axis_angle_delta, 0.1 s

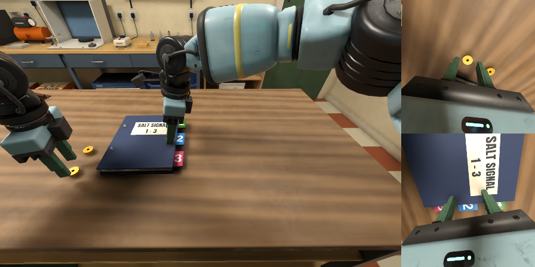R 599 4 41, 2 21 -98, 100 -4 1, 60. L 530 245 40, -1 1 -100, 99 11 0, 40. Base. Head -11 41. Camera 237 -16 340, 74 -14 -66, -19 -98 0

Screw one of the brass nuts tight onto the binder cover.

right position: 0.0 0.0 -0.2; rotation: -0.05 -0.16 0.99 0.1
base: 0.0 0.0 0.0
